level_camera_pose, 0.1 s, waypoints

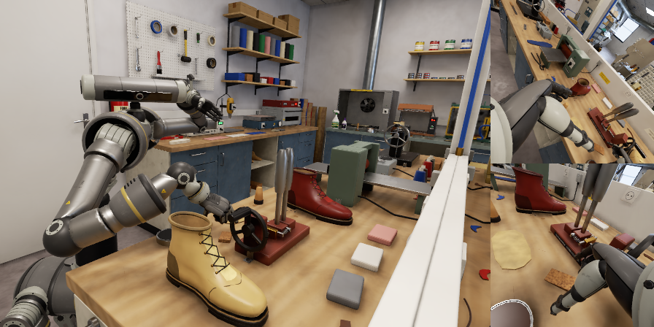R -57 375 816, 3 91 41, 100 0 -8, 60, tips 12 -10 103, 13 88 104, 5 37 62, -8 34 56, -18 32 51. L -139 77 1201, 34 39 -86, -83 -30 -46, 81, tips 13 10 103, 18 -89 104, 3 -89 105, -11 -90 102, -24 -88 86. Camera 441, 1 23 97, 100 -5 0
R486594454503591541600500492060t500500500i500500500m500500500r500500500l500500500 L465519550534539414417470454081t500500500i500500500m500500500r500500500l500500500

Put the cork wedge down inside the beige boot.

R486595453503591541600500492051t500509501i499493501
